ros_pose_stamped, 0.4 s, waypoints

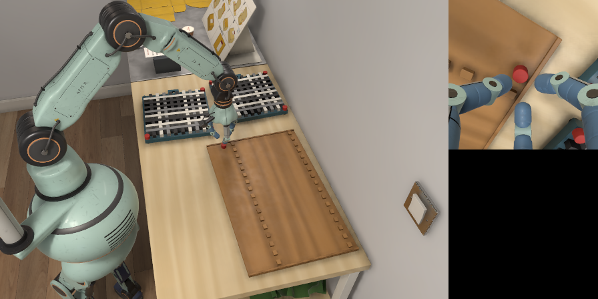R -315 -457 57, 0 0 -100, 72 -70 0, 26, tips 0 -21 146, 19 11 146, -18 10 147. Base. Camera -872 427 1073, 37 -59 -72, -85 -53 0
pose: {position: {x: -0.3155, y: -0.4569, z: 0.0570}, orientation: {x: 0.921, y: 0.389, z: -0.001, w: 0.001}}
gripper: {position: 0.0264}
thumb: {thumb_x: 0.0000, thumb_y: -0.0211, thumb_z: 0.1465}
index: {index_x: 0.0185, index_y: 0.0106, index_z: 0.1464}
middle: {middle_x: -0.0185, middle_y: 0.0103, middle_z: 0.1469}
base: {forward: 0.0000, left: 0.0000, turn_left: 0.000}

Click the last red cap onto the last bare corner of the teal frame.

pose: {position: {x: -0.3188, y: -0.4537, z: 0.0451}, orientation: {x: 0.918, y: 0.396, z: -0.003, w: -0.001}}
gripper: {position: 0.0262}
index: {index_x: 0.0189, index_y: 0.0110, index_z: 0.1465}
middle: {middle_x: -0.0183, middle_y: 0.0103, middle_z: 0.1469}
base: {forward: -0.0001, left: 0.0001, turn_left: 0.000}
